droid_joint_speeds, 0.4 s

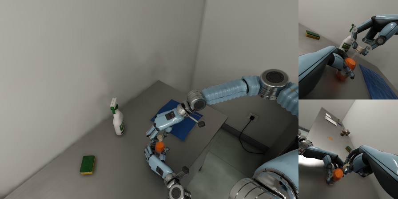R joints 100 14 -88 78 107 -29 -15, 431 308 142, 0 0 -100, 0 100 0, 18, tips 16 72 128, 25 107 127, 6 107 127, -9 62 63, -21 61 54. L joints -28 28 0 125 -32 -19 133, 427 304 56, 71 -62 -34, -67 -74 -4, 48, tips 17 -58 128, 25 -122 127, 7 -122 127, -11 -121 122, -28 -120 106. Torso joints 371. Camera -21 458 873, 69 -16 -71, -26 -96 -3

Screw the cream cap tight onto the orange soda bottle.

[0.51, -0.01, -0.57, 0.42, -1.65, 0.40, 2.66, 0.97, 0.000, 0.000, 0.000, 0.000, 0.000, 0.000, 0.000, 0.000, 0.000, 0.000, -0.001, -0.003, -0.001, 0.001, -0.004, 0.01, -0.01, -0.01, -0.01, -0.01, 0.00, 0.00, 0.70, 0.000, 0.000, 0.000, 0.000, 0.000, 0.000, 0.000, 0.000, 0.000, 0.000, 0.000, 0.000, 0.000, 0.000, 0.000, 0.003]
